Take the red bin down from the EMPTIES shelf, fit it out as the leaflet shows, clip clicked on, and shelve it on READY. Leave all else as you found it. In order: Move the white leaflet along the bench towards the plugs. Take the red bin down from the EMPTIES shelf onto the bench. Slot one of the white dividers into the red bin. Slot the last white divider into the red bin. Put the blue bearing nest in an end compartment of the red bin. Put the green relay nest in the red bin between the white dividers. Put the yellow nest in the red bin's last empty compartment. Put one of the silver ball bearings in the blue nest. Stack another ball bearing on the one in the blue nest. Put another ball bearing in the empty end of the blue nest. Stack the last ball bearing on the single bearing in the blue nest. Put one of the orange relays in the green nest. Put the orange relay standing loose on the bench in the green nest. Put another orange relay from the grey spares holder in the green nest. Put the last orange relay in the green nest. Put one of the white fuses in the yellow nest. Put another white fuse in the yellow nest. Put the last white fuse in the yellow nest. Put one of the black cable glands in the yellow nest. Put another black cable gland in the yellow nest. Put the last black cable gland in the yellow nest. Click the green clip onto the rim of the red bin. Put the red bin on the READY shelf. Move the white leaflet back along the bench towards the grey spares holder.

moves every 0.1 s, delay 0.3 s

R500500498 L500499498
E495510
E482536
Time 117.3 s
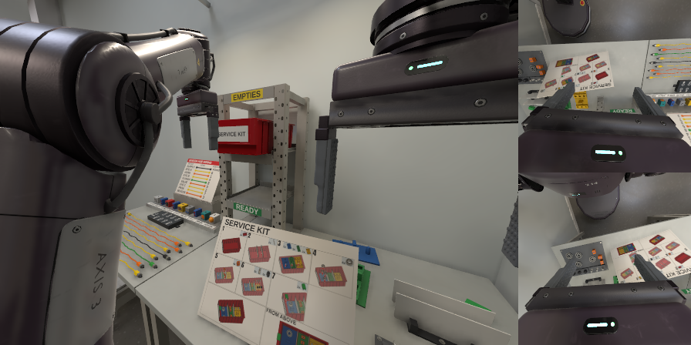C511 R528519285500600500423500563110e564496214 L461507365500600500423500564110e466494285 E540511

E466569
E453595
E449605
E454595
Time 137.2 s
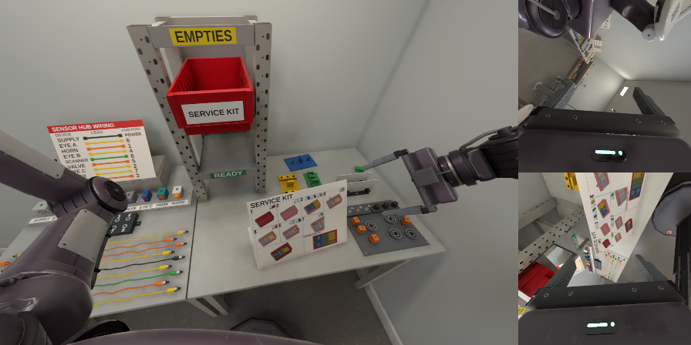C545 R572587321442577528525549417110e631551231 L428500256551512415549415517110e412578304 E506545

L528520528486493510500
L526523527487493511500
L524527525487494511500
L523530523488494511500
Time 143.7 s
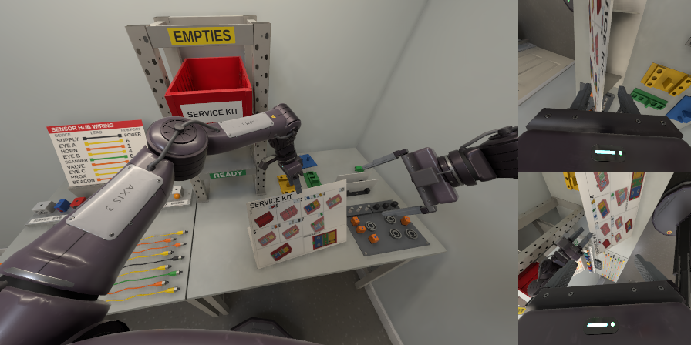C545 R571587321442577528525549417110e630551230 L534630358533593481473528592050e462549312 E506545

hold
hold
L503510493496500499500
L507522489492500498500
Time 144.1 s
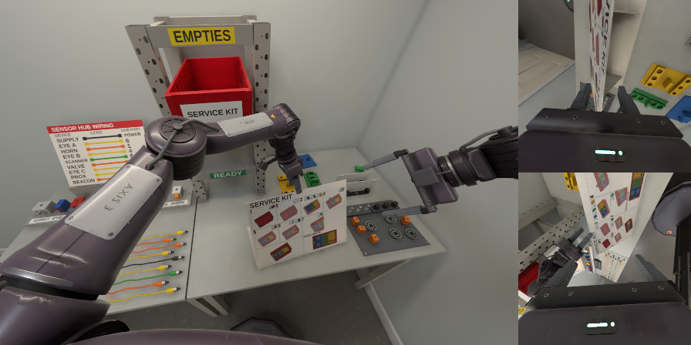C545 R571587321442577528525549417110e630551230 L534629357533593482473528592050e462549313 E506545

L509526487490500497500
L509524488490500496500e529524489
L508521489491500497500e520520490
L505517490493500498500e514519490
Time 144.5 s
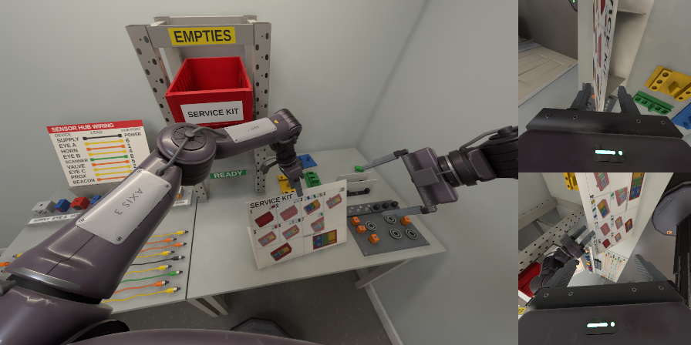C545 R571587321442577528525549417110e630551230 L536634356534591476474534590050e467553311 E506545

L502511492495500498500e509515494
L500507494497500499500e505511495
hold
hold
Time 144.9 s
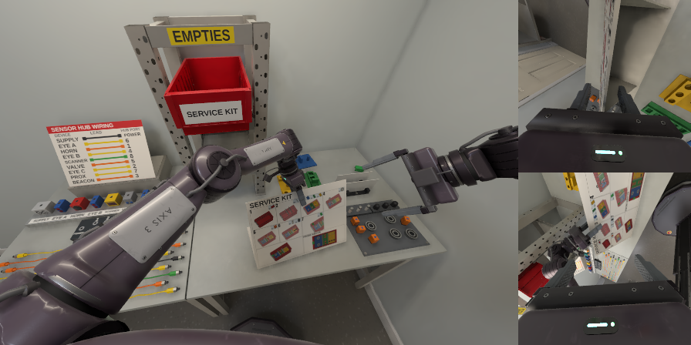C545 R571587321442577528525549417110e630550230 L540644352537585463476547585050e476561307 E506545

hold
L498499497500500499460
L497499497500500499460
L497499497500500500460
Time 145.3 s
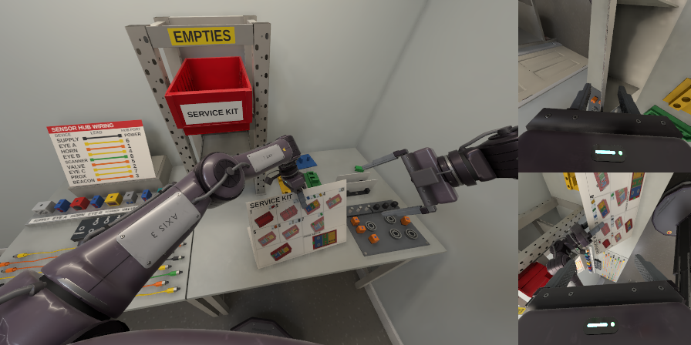C545 R571587321442577528525549417110e630551230 L541646351538584461476550583050e477564306 E506545

hold
L498499497500500500460
L498499497500499500472
hold
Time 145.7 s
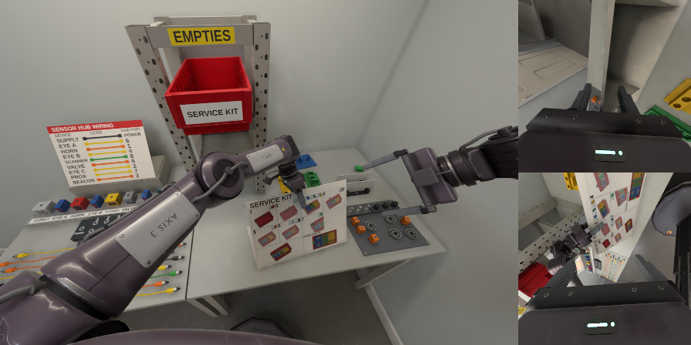C545 R571587321442577528525549417110e630551230 L541646351538584460476550583042e477564307 E506545

hold
hold
hold
L495482491500497500500
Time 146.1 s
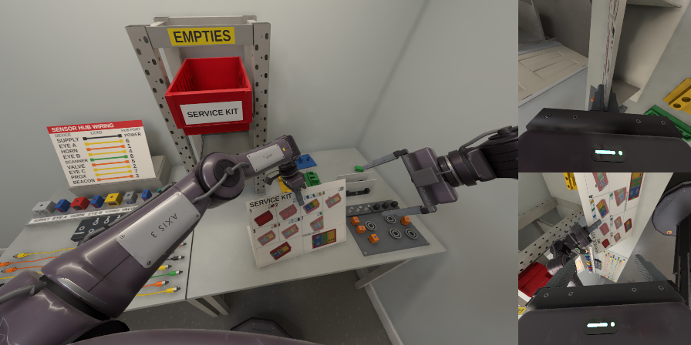C545 R571587321442576528525549417110e630551231 L541646351538584461476550583003e477564307 E506545

L491466484500493500500
L485463480499491499500
L478471478498489499500
L472474479498487499500e435507508
L465476482499486499500e435513500
